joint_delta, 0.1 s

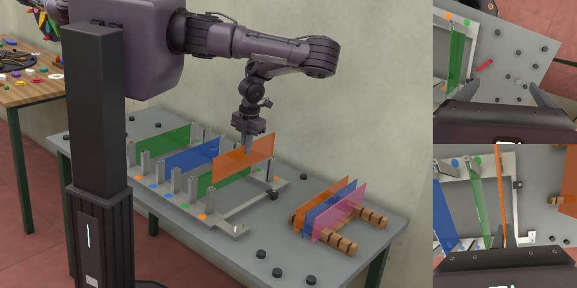R joints 80 77 -110 131 -69 -21 -24, 290 -277 200, 0 0 -100, -26 -97 0, 4. L joints 112 77 -126 116 -75 -2 126, 384 357 267, 0 0 -100, 3 100 0, 110. Torso joints 866. Base. Camera -997 -835 891, 80 42 -44, 48 -87 6

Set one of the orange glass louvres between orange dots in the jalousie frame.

R488493495489516491491496 B500500500
